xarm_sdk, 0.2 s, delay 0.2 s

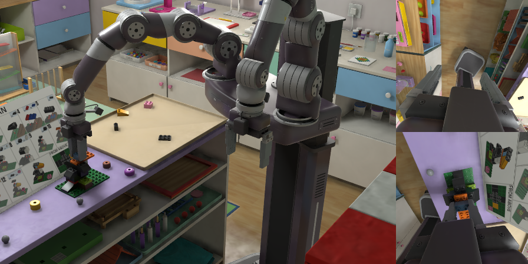R 551 -289 876, 0 0 -100, 35 -94 0, 30. L 301 281 1075, 0 0 -100, 30 -95 0, 94. Base. Camera 1082 1265 1777, -48 -75 -45, -85 53 1
right.set_servo_cartesian([550.5, -289.5, 875.6, 179.9, -0.2, 20.5])
right.set_gripper_position(274)
left.set_servo_cartesian([301.0, 281.1, 1075.1, -179.9, 0.1, 17.5])
left.set_gripper_position(850)
base.move(0.0, 0.0, 0.0)

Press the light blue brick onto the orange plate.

right.set_servo_cartesian([550.7, -289.5, 874.9, 179.9, -0.1, 20.5])
right.set_gripper_position(365)
left.set_servo_cartesian([301.9, 280.9, 1074.9, -179.9, 0.1, 17.5])
base.move(0.1, 0.0, 0.0)
